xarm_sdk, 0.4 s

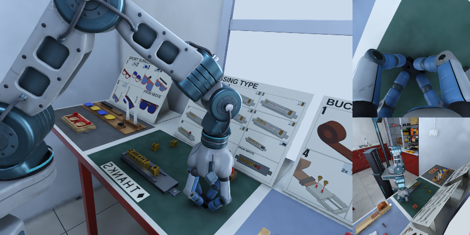R 276 -467 17, 0 0 -100, 83 56 0, 34, tips 0 -27 157, 19 0 154, 0 27 157, -18 0 154. Base. Camera -135 -365 401, 93 -3 -38, 0 -100 7
arm.set_servo_cartesian([276.1, -467.2, 16.9, 180.0, 0.0, 124.1])
arm.set_gripper_position(181)
arm.move_thumb(0.0, -26.5, 156.6)
arm.move_index(18.7, 0.0, 153.9)
arm.move_middle(0.0, 26.6, 156.6)
arm.move_ring(-18.1, 0.0, 153.8)
base.move(0.0, 0.0, 0.0)

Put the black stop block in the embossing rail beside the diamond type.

arm.set_servo_cartesian([277.5, -465.4, 29.8, 180.0, 0.0, 125.1])
arm.set_gripper_position(101)
arm.move_thumb(0.0, -21.3, 154.9)
arm.move_index(17.9, 0.0, 153.8)
arm.move_middle(0.0, 18.9, 153.8)
arm.move_ring(-17.6, 0.0, 153.7)
